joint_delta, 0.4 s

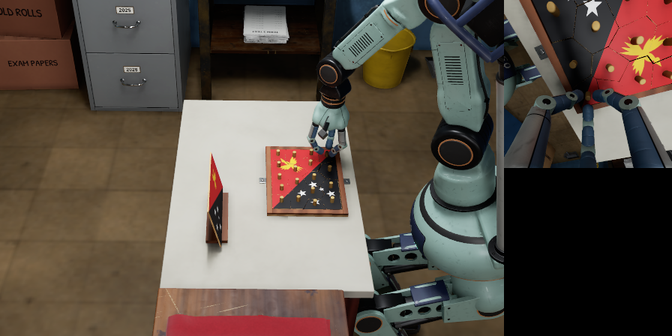R joints 28 -4 137 11 34 12, 276 -136 38, 0 -1 -100, 66 -75 0, 17, tips 0 -16 147, 14 8 146, -14 8 146. Torso joints 22. Base. Camera 486 1253 1178, -1 -75 -66, -100 0 1

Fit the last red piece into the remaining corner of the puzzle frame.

R490440465477593538501t500500500i500499499m501500500 B500500500
